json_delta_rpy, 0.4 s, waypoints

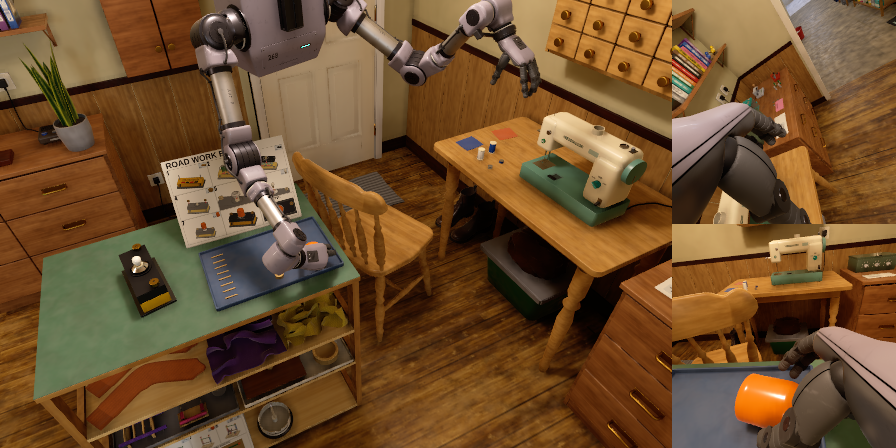R 395 -203 55, -56 32 -76, 49 87 0, 69, tips 15 5 124, 24 89 125, 5 89 125, -11 40 66, -27 38 60. L 592 425 470, 0 0 -100, -100 0 0, 96, tips 15 12 123, 26 -105 124, 5 -106 125, -16 -106 122, -40 -102 103. Base. Camera 1260 -767 1050, -61 46 -65, 64 77 -5

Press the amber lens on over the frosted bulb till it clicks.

{"right": {"position": {"x": -2.6, "y": 2.3, "z": -16.2}, "rotation": {"roll": -0.2, "pitch": -0.2, "yaw": 0.0}, "grip": 0.62, "thumb": {"thumb_x": 0.0, "thumb_y": 5.1, "thumb_z": 0.0}, "index": {"index_x": -1.0, "index_y": -5.0, "index_z": 0.0}, "middle": {"middle_x": 0.0, "middle_y": -5.0, "middle_z": 0.0}, "ring": {"ring_x": -0.2, "ring_y": 0.8, "ring_z": -0.7}, "little": {"little_x": 0.0, "little_y": 0.0, "little_z": 0.1}}, "left": {"position": {"x": 0.1, "y": -0.1, "z": 0.1}, "rotation": {"roll": -0.1, "pitch": 0.0, "yaw": 0.0}}, "base": {"forward": 0.1, "left": -0.1, "turn_left": 0.0}}
